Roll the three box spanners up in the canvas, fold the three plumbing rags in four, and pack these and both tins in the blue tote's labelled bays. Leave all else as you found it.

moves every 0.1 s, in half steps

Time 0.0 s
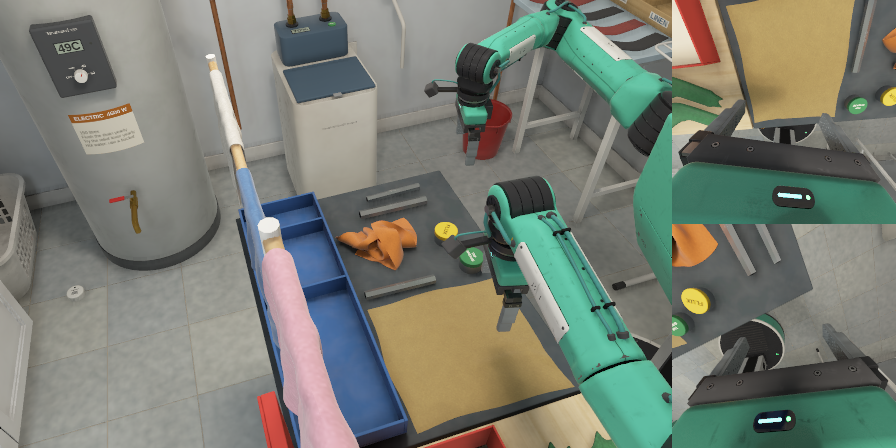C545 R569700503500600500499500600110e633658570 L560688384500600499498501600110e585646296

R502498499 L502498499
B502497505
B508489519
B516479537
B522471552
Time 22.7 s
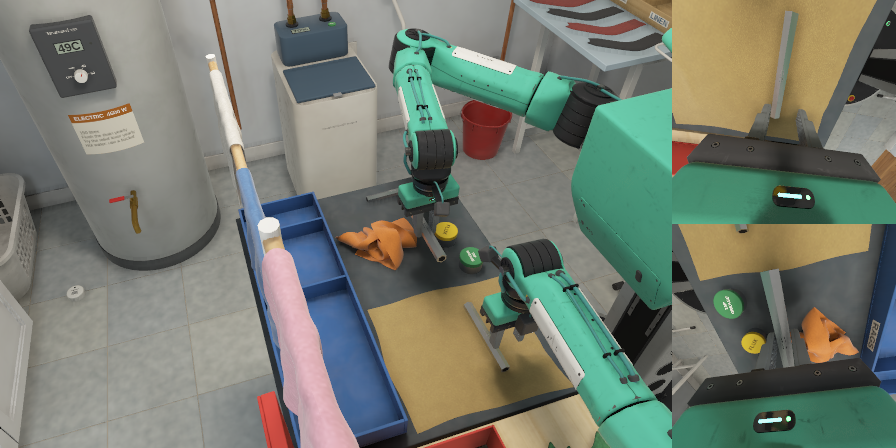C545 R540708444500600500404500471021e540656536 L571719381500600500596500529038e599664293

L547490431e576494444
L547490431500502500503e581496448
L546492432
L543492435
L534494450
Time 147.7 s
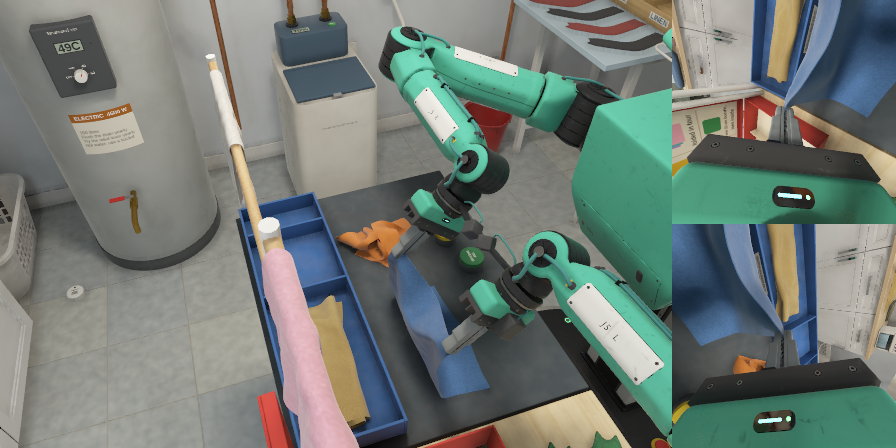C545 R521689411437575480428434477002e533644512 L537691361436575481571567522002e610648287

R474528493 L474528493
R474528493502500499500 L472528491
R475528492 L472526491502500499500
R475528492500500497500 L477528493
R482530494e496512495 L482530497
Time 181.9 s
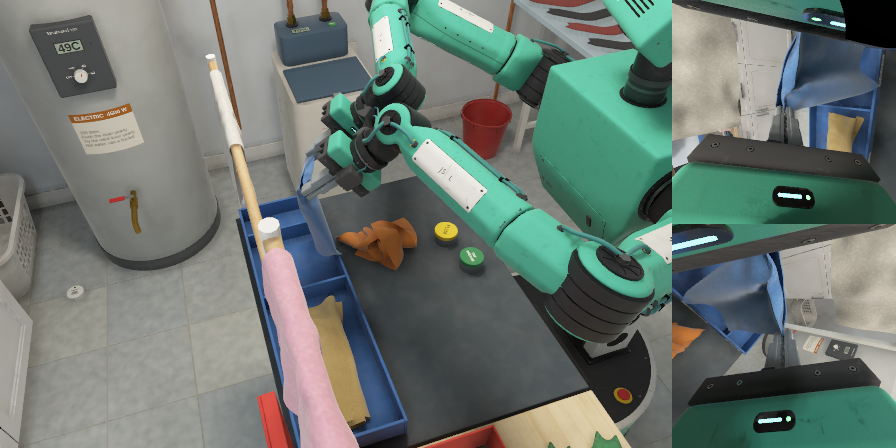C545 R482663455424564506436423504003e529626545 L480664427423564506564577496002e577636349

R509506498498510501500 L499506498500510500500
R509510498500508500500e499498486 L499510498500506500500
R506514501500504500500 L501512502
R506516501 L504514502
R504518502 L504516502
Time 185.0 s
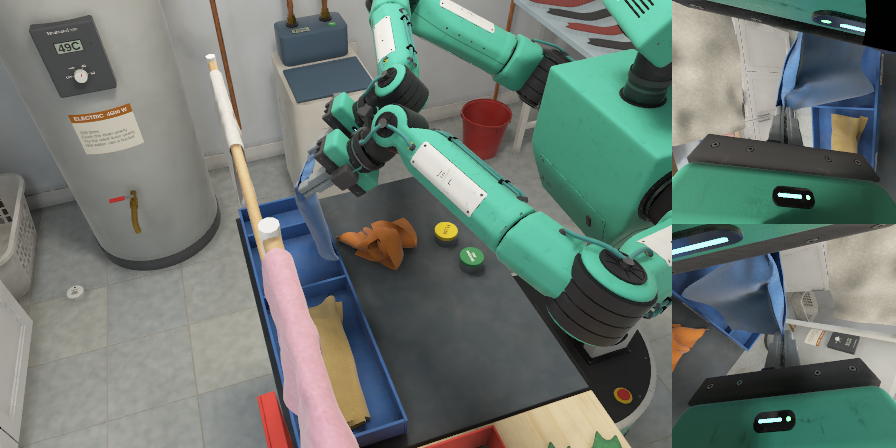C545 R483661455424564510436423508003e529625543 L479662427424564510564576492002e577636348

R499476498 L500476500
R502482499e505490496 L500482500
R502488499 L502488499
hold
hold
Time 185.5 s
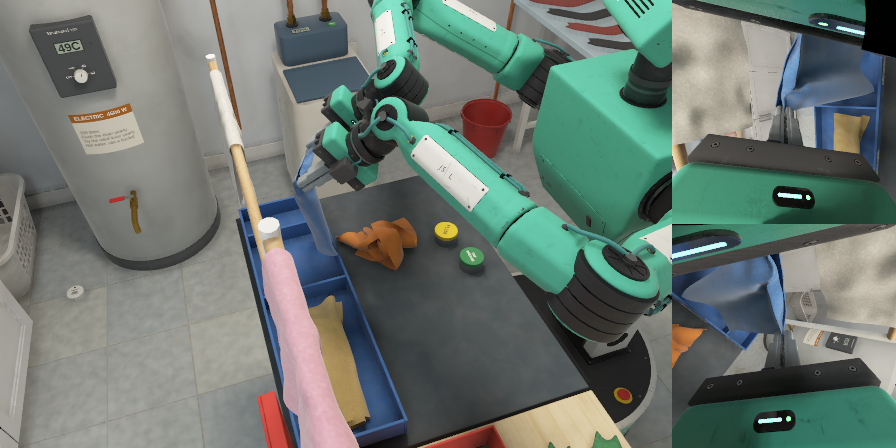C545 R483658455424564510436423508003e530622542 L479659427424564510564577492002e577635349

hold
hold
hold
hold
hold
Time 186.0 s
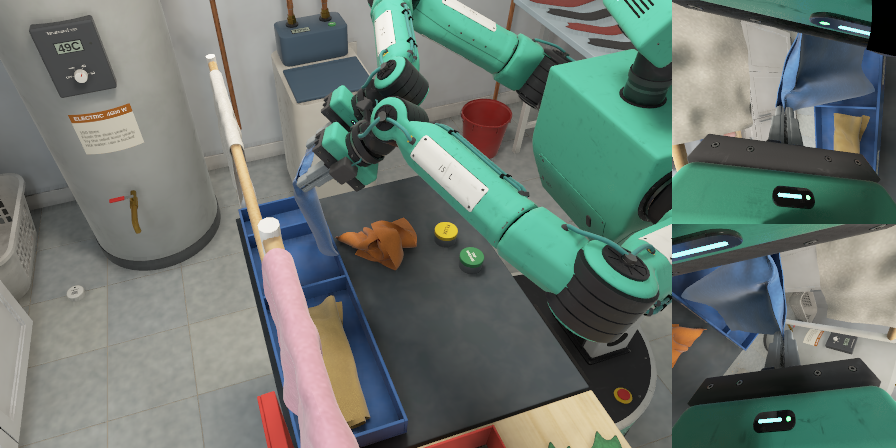C545 R483658455424564510436423508003e530622542 L479659427424564510564577492002e577635349

hold
R499498498 L499498498500502500500
R495502497500502500500 L493502495500504500500
R490512490500506500500 L484512490500506500500
R487522487500506500500 L480522488498506501500
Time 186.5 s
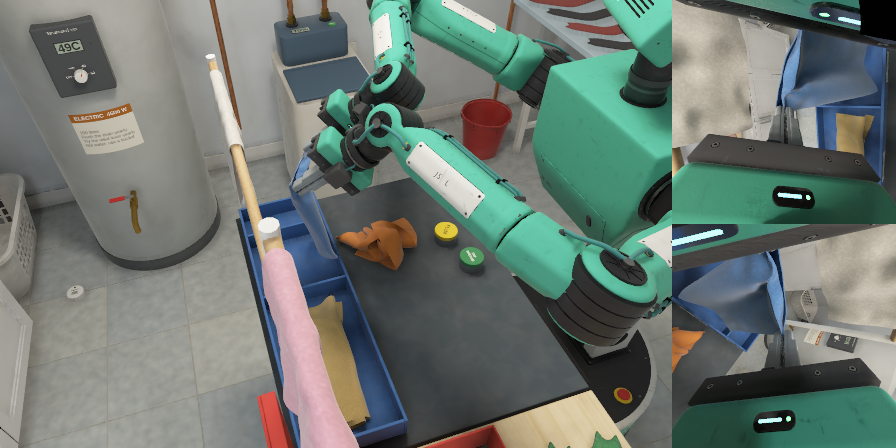C545 R481660453424564512436424510003e529623540 L476661425425565512564576490002e577636348

R491530489 L488530492
R499536498 L497534497e496516495
R501538502500500503500 L503536503e496518495
R498536501498498501500 L501536502500498500500e494518499
R487532500500492500500 L496534498500492500500e489518506
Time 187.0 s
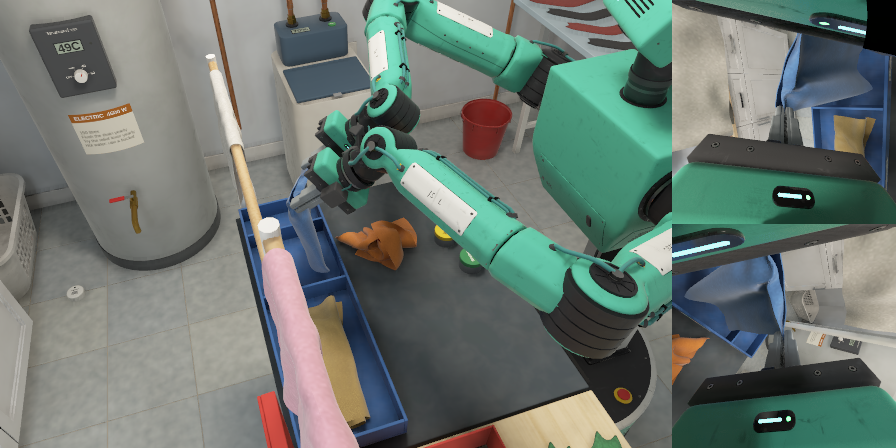C545 R479670452424564511437423509003e527627539 L475671424424564511564577490002e576641347

R477528500500486500500 L489528496500486500500e486510514
R472526500500484500500 L486526498500484500500
R470526498500484500500 L486524498500484500500
R470524498500484500500 L487524497500484500500
R472524497499486498500 L486526496500484500500
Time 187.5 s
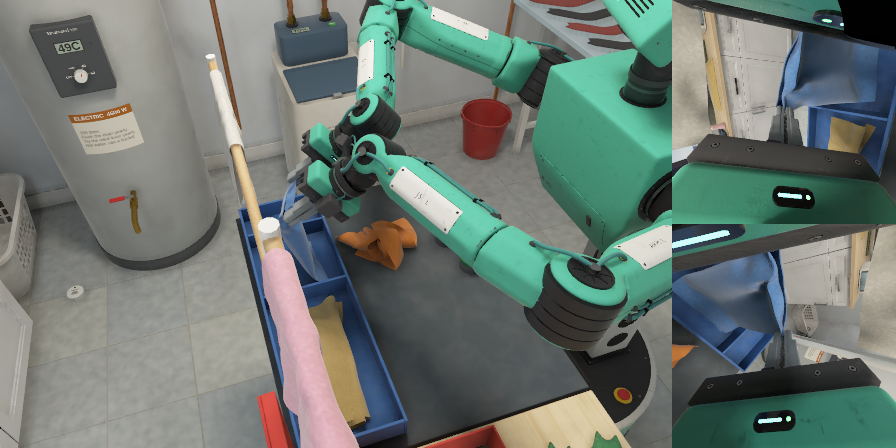C545 R471677452424564500436424500003e525633543 L471678424424564500564576500002e572643351

R472522497499486498500 L485524497500486497500
R472524497500486497500 L485522497500486497500
R472524497500484497500 L486524498500486497500
R471524495499484498500e495520507 L486526498499486498500
R471524495499486498500e495518504 L485524497499484498500
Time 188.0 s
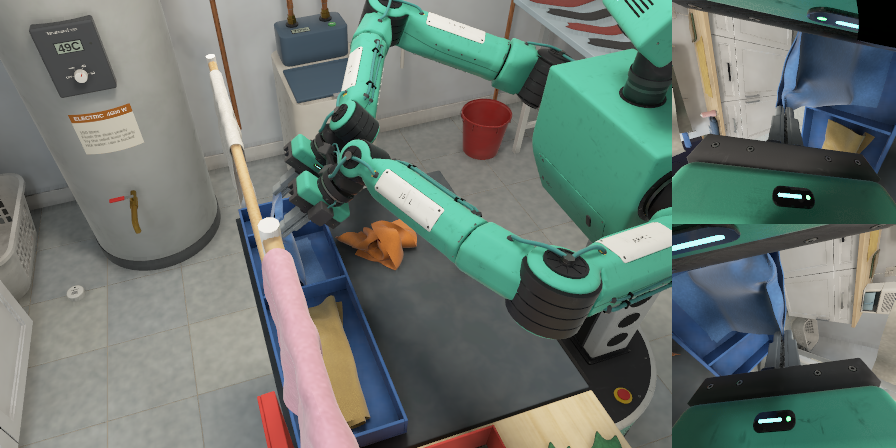C545 R463684451426566490434425491003e524639547 L466686423426566490566575508002e568646357

R473524496500486500500e494520502 L486524496502486499500
R473526496502488499500 L486526496502488499500
R475528494500492497500 L483528495500492497500
R477528493500494497500 L482530497500494497500
R477528493500494497500 L482528494500494497500
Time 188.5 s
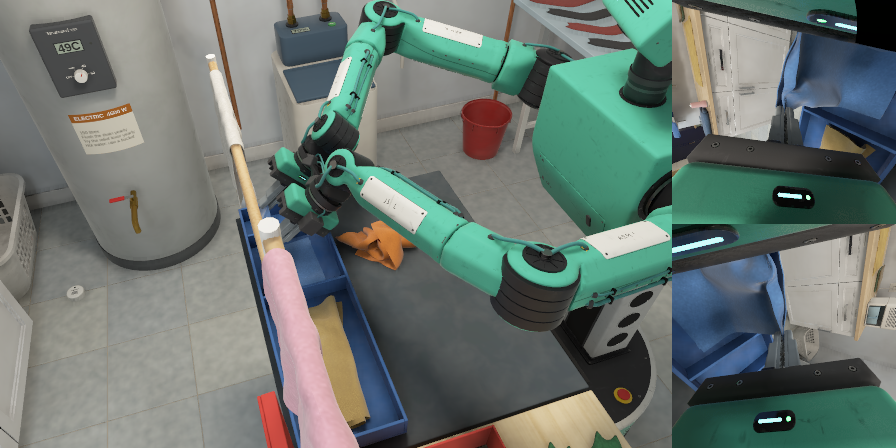C545 R455692450428568484434427485003e522644547 L461693422428568484566573515002e564650363

R477528493500494497500 L482528494502494499500
R478528495502494499500 L483528495503494497500
R478528495502492499500 L483528495502494496500e488514523
R479526494500494497500 L483528495500494497500
R492526496502494496500 L494526499500494497500
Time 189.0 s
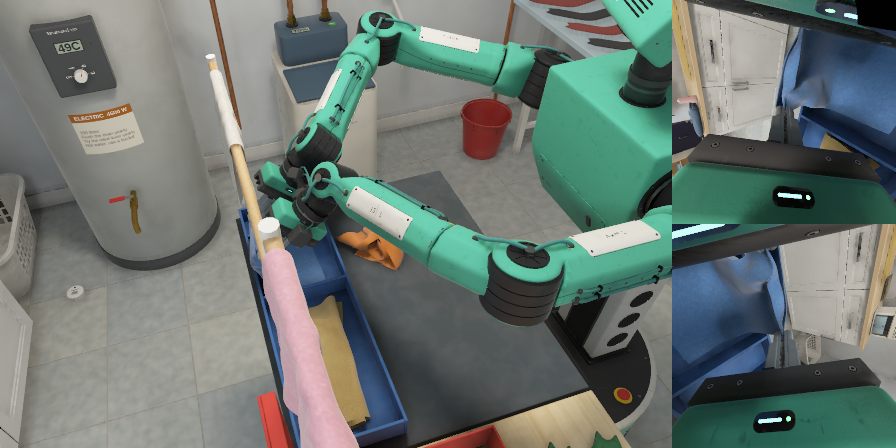C545 R449700448431570481432429481003e521649545 L456702421431570481568571519002e561654367

R506524501502494496500 L510524502502496496500
R523516507e501502507 L528514506502498496500
R537508511502500496500 L539506510502498496500
R543504512502500496500 L542506510502498496500
R540510511501500494500 L540510511502500496500
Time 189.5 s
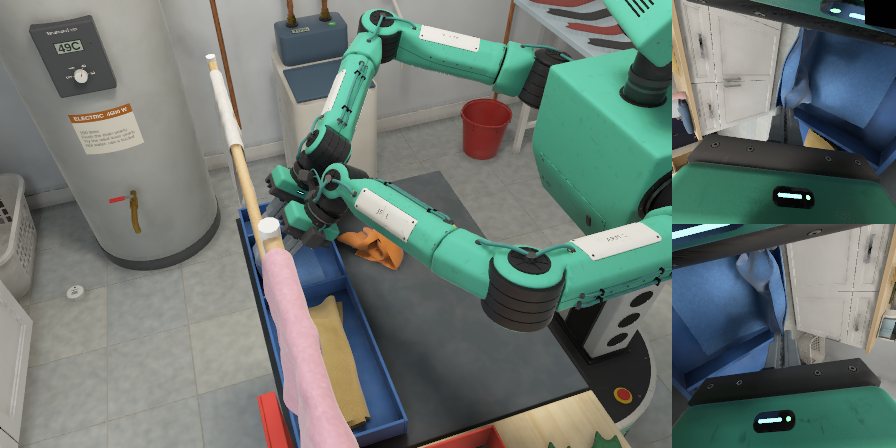C545 R455704450434572480431431479003e521649548 L462705423434573480569569521002e562655366

R538516508501500494500 L539516510501500494500
R536520510503500495500 L536520510501500494500
R536522510503500495500 L535522508502500493500
R536522510502500493500 L535522508
R533526509 L533526509502500496500e500508497
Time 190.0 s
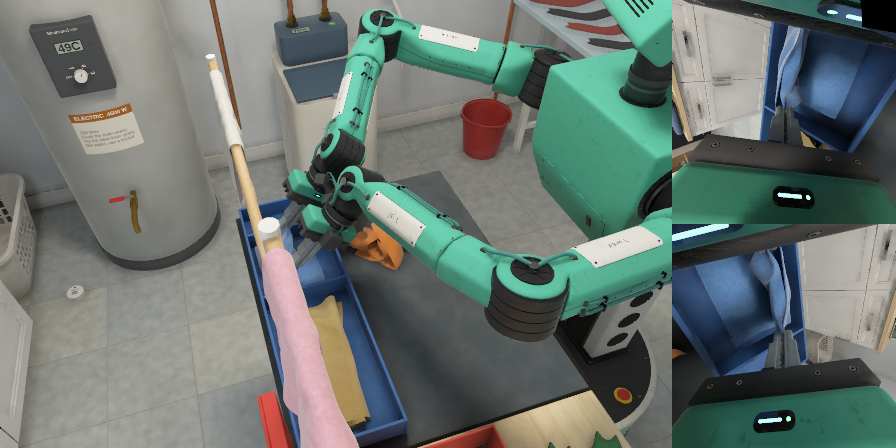C545 R465710453438576482427435478003e522651552 L472712426438576482573565522002e563657363

R529530507502500496500e500508503 L530530509501500494500
R526532507502500496500e499506498 L526530507502500493500
R524530504502500496500 L525532506
R519524505502500496500 L518524503502500496500
R511514504 L511514501
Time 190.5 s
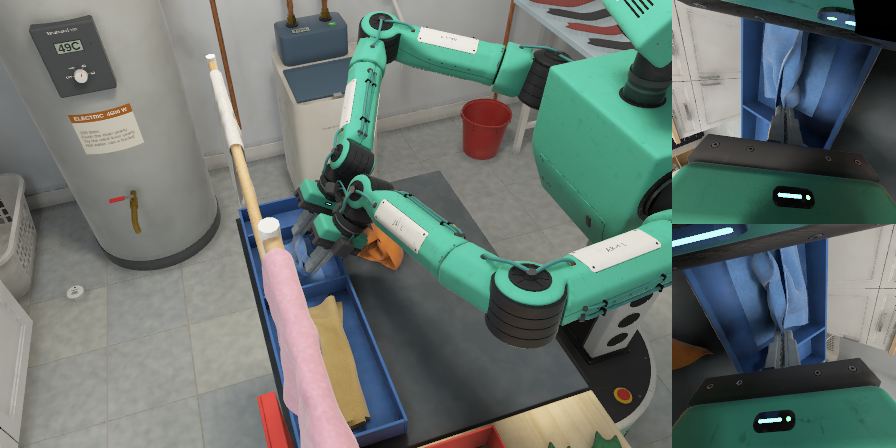C545 R470718455440578483425438477003e522653553 L478719428441579483576562523002e563659362

R506504501
hold
hold
hold
R503498500 L504500499
R506502501 L504502499
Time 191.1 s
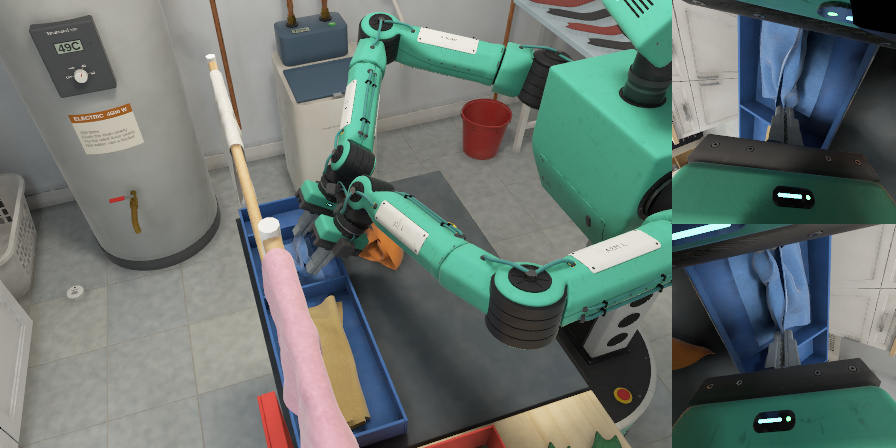C545 R471719455441578483425438477003e522654553 L478720428441579483576561523002e563660362

R508506501500500497500 L506506501
R508510501 L506510501
R508512501 L507512502
R510512502 L506512501502500499500
R510510502502500499500 L507510499
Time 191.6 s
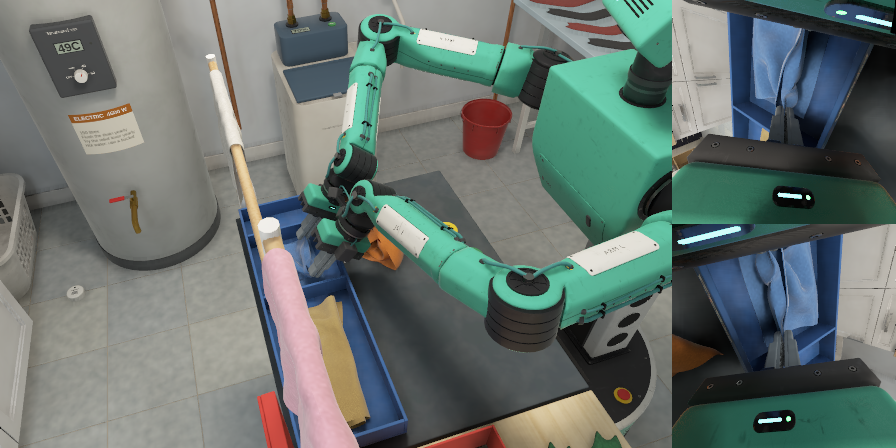C545 R472722456442579483424439477003e522655554 L479723428442579483576561523002e563662362

R508510501 L507510499
R507508499 L506508501
R506504501 L504504502500500497500
L503500500
hold
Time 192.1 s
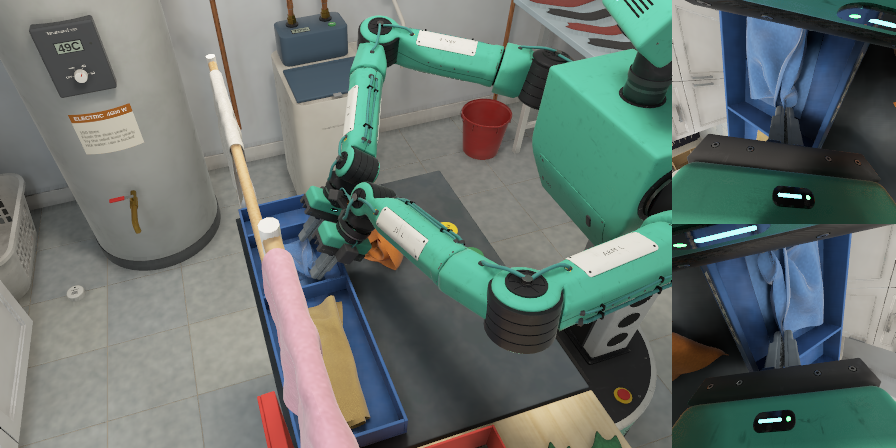C545 R473724456442580483424440477003e522656554 L480725428443580483577560523002e563663362

hold
hold
R504498499500500500510 L504498499500500500510
R504498499500500497506 L506498501500500500507
R506496501500500497508 L506496501
R508494501502500496500 L508494501502500496506
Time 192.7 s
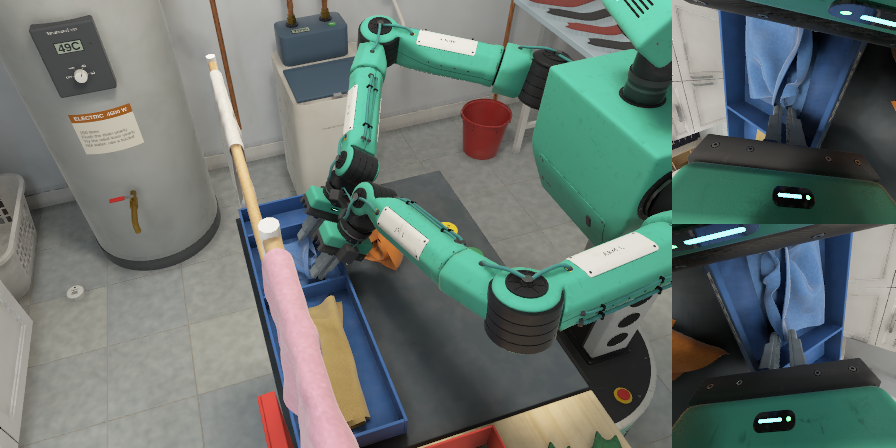C545 R474724456443581483423441477013e522656554 L481725428443580483577559523008e563663362

R513492503502500496503 L513492503502500493509
R517488502502500493500 L517488502502500493500
R521484504502500493500 L519484505502500493500
R519480505502500493500 L519480505502500493500
R518478506502500493503 L519478505501500494503
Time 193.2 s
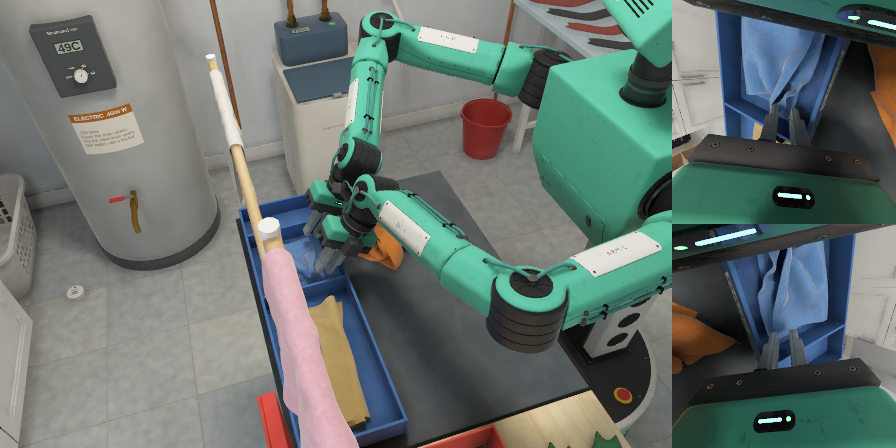C545 R478720457448584485419446476019e522654555 L485721430448584485581554524020e563661361

R514476504 L515476503502500496500
R513474503502500496500 L513474503502500496500e503484497
R513474503 L511474501
R511474501500500497503 L513474503500500497500
R511474501500500497500e504482502 L513474503500500497500
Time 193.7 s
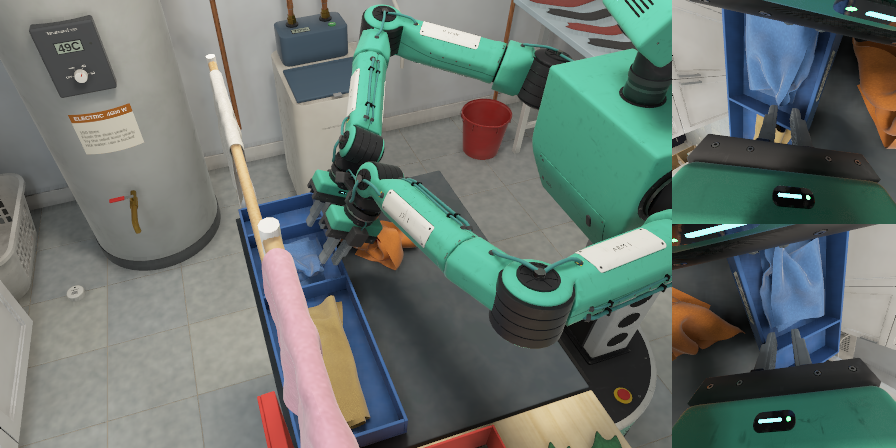C545 R481714458451586485418449475022e523651556 L488715430451586486582551525020e564657361

R511472501 L510474502500500497504
R508472501502500499500 L508474501
R506472501502500499504 L507472499
R504472499 L506470501
R504472499500500500500 L506472501500500500504
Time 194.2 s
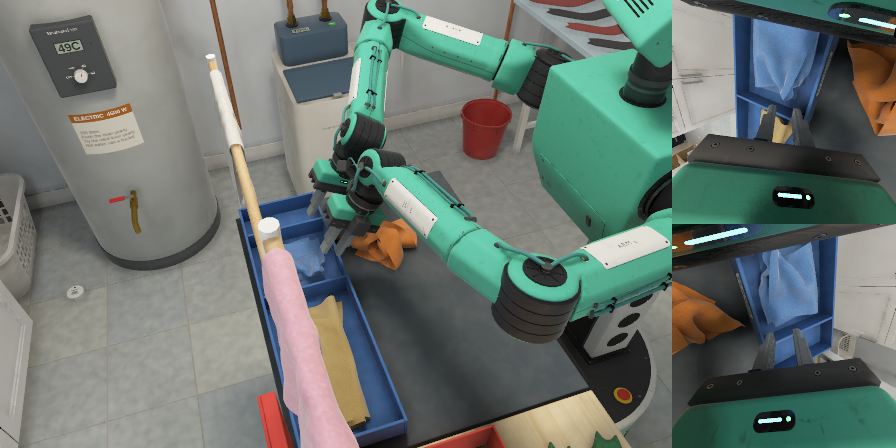C545 R482707458452587486417450475026e525646557 L489708431452587486583550525028e565653360

R506472501 L504472499
R506472501500500500503 L504472499
R504472499 L504472499
R504474499 L506474501
R504478499 L504480499
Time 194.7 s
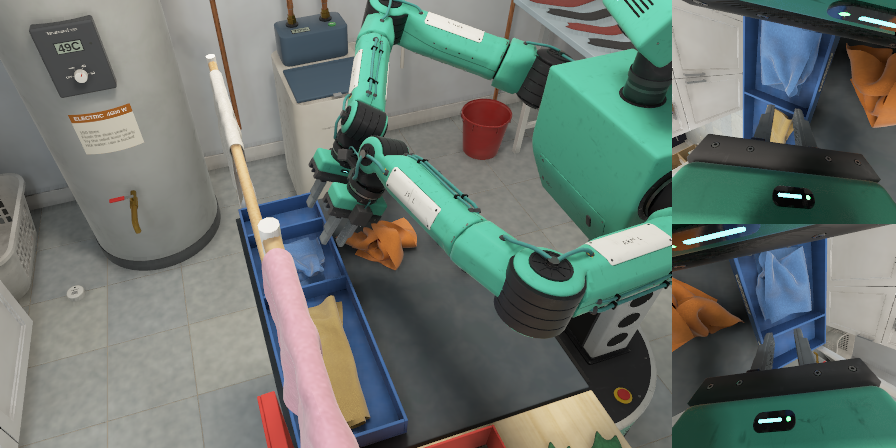C545 R483700459452587486417450475029e526644557 L490701431452587486583550525028e565650360

R503484500 L503486500500500500503e501490502
hold
hold
hold
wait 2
R503496500498500501500 L497504497502500496496
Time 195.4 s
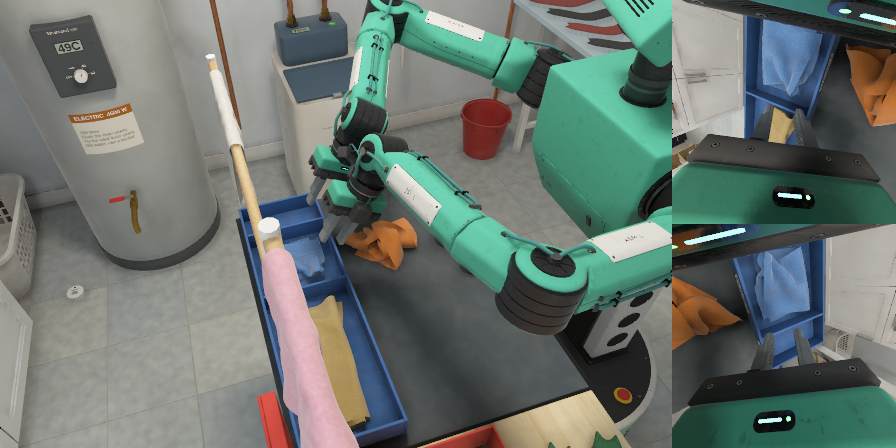C545 R483699459452587486417450475029e526643558 L490700431452587486583550525031e565649361

R501496504500500503500 L490512498504500492487
R500494510498500504500 L478528498506500482500
R498492514499500506500 L466542496509500472492
R498492517499500506500 L461548493510500468500
R498492517498500507500 L464548493509500470500
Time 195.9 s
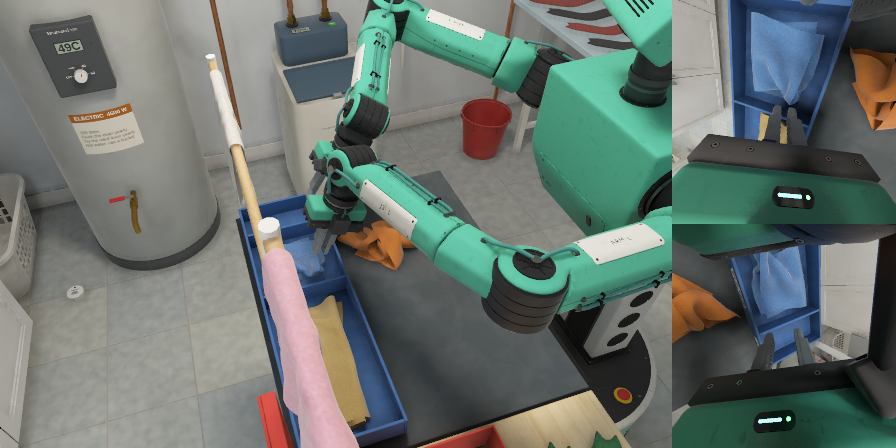C545 R482698462449585485419447475029e527643561 L483709430470595491591531527010e561656366

R498492517498500507500 L473548496509500472500
R500492516499500506500 L485550497508500475500
R500494510498500504500 L497540497506500482500
R501494504 L505526496504500489503
R503496503 L506510498502500496503
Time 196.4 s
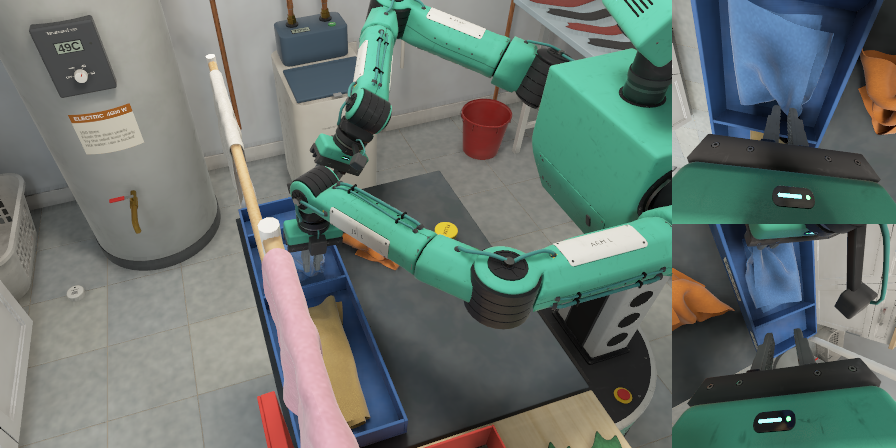C545 R482697465445582483421443476029e529644565 L479720430489599497595511529012e558665373

R503496500501500502500 L504502499500500500494
R502498499
L502498499
hold
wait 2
L504500499
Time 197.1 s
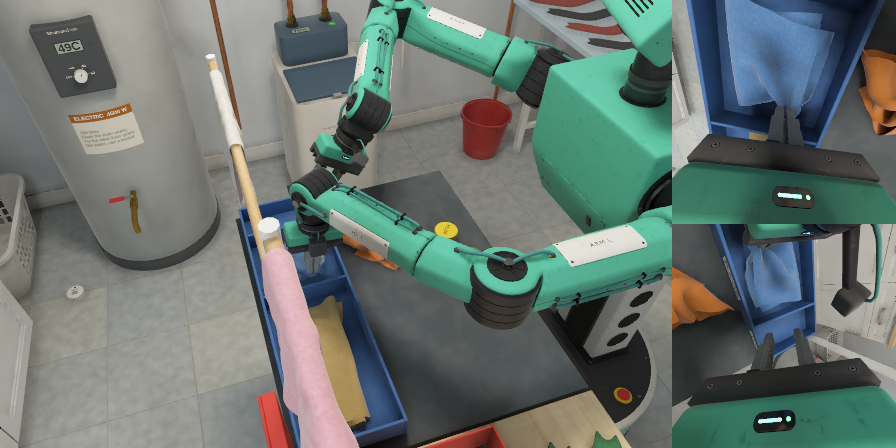C545 R482696465445582484422443476029e529644565 L479721430490599497595511529003e558665374

L506504498
L507508497
L509508495
L510508497500500497500e502502499
L510506497
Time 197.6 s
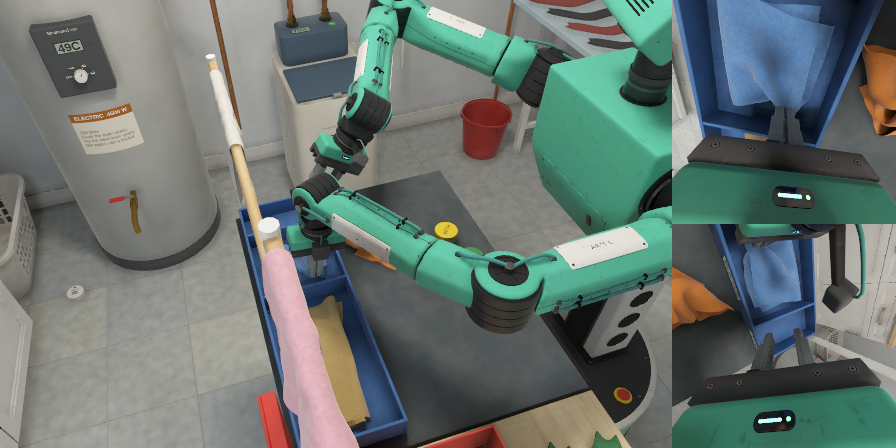C545 R482696465445582484422443476029e529643565 L480723429491600497595510529003e558666372

L509506498
L509508498
L509506498
L510506497
L509508495
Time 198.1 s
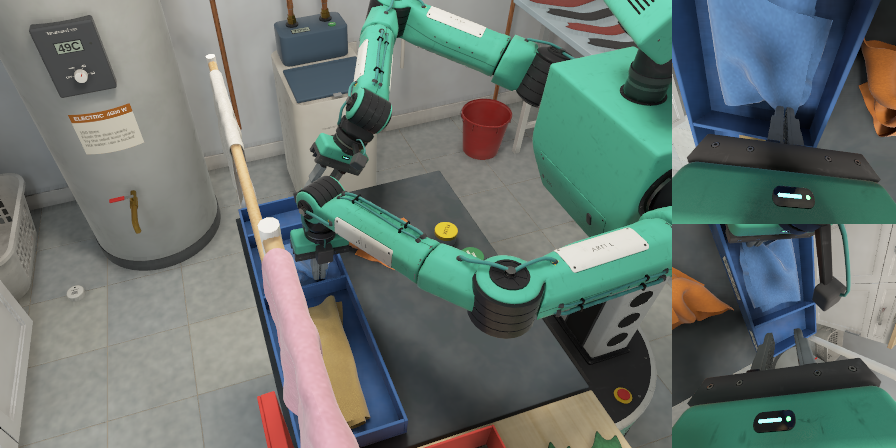C545 R482696465445582484422443476029e529643565 L482726429491600497595509529003e559666371

L509508495
L509506498502500499500
L509506498
L510506497
L510506497
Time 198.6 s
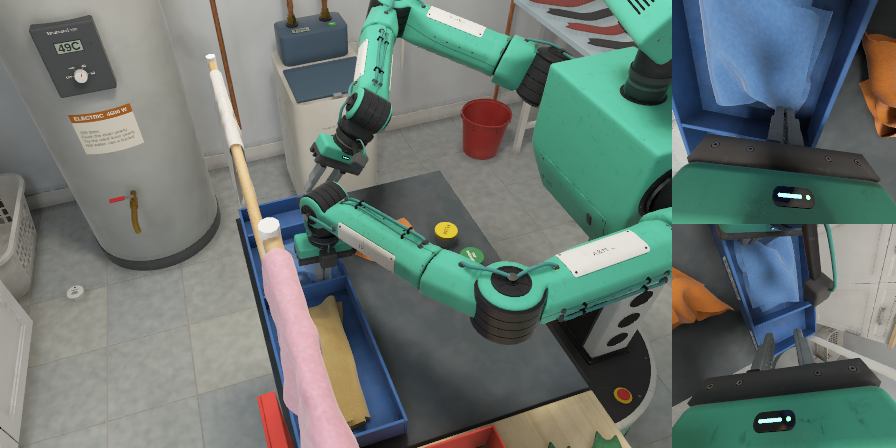C545 R482696465445582484422443476029e529643565 L484728428492600498595509529003e559668369

L510506497
L507504497
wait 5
L503500497
hold
hold
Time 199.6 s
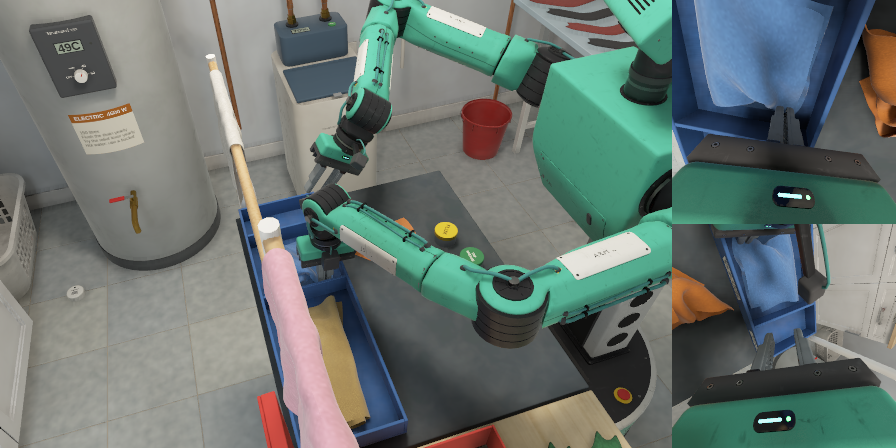C545 R482696465445582484422443476029e529643565 L485729428492600498595509529003e560669368

L502492499498500501500
L502482499498500504500
L504464499498500507500
L507448499498500510508
L508442501495500517500
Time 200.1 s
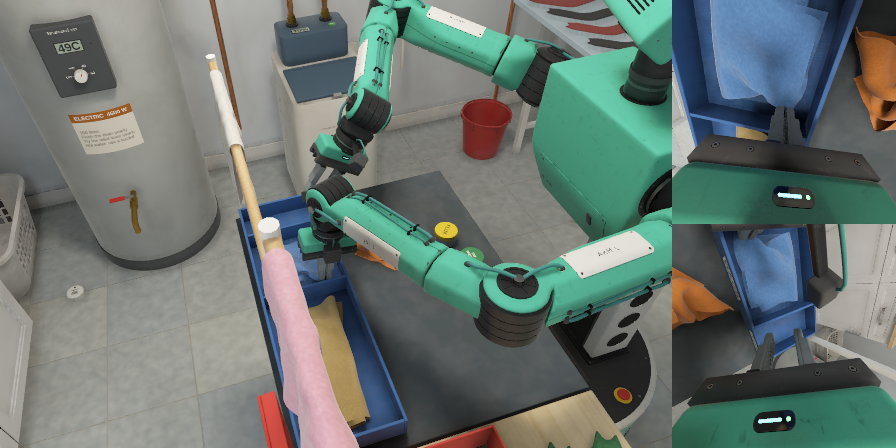C545 R482697465445582484422443476029e529643565 L485723427487599496595513529003e561665366

L508444504493500523515
L511444504491500528500e512464480
L513444503491500528508e512460483
L513444503493500526500e511462486
L511446504493500526500
